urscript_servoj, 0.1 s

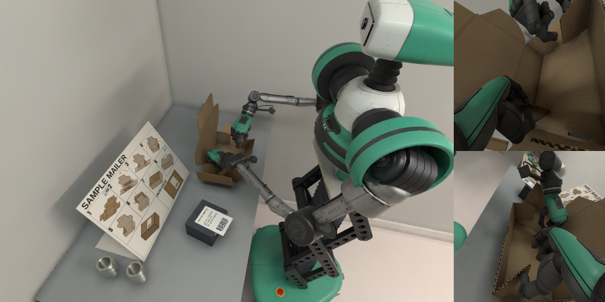R joints -21 34 15 111 78 -74 -68, 323 -283 77, 6 12 -99, 44 89 14, 35, tips 14 13 112, 15 81 113, 6 44 74, -10 40 66, -22 39 60. L joints 25 4 -55 80 21 -40 -19, 441 -161 46, 33 -10 -94, -36 91 -22, 0, tips 15 -38 104, 19 -51 108, 7 -45 62, -10 -43 56, -22 -41 51. Torso joints 411. Base. Camera 370 601 878, 2 -72 -69, -100 -4 2
servoj([-0.3745, 0.5969, 0.2611, 1.9454, 1.3576, -1.2990, -1.1785]) # right
rq_move(162) # right
set_thumb([0.014, 0.013, 0.112]) # right
set_index([0.015, 0.081, 0.113]) # right
set_middle([0.006, 0.044, 0.074]) # right
set_ring([-0.010, 0.040, 0.066]) # right
set_little([-0.022, 0.039, 0.060]) # right
servoj([0.4334, 0.0611, -0.9672, 1.4021, 0.3723, -0.7008, -0.3303]) # left
rq_move(255) # left
set_thumb([0.015, -0.038, 0.104]) # left
set_index([0.019, -0.051, 0.108]) # left
set_middle([0.007, -0.045, 0.062]) # left
set_ring([-0.010, -0.043, 0.056]) # left
set_little([-0.022, -0.041, 0.051]) # left
set_torso([0.411])
set_base([0.000, 0.000, 0.0000])

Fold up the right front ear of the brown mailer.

servoj([-0.3892, 0.5897, 0.2310, 1.9523, 1.3628, -1.3031, -1.2172]) # right
rq_move(164) # right
set_thumb([0.015, 0.014, 0.111]) # right
set_little([-0.021, 0.039, 0.060]) # right
servoj([0.4381, 0.0574, -0.9737, 1.3664, 0.3886, -0.6876, -0.3434]) # left
set_thumb([0.020, -0.055, 0.095]) # left
set_index([0.023, -0.034, 0.094]) # left
set_base([0.000, 0.000, -0.0002])
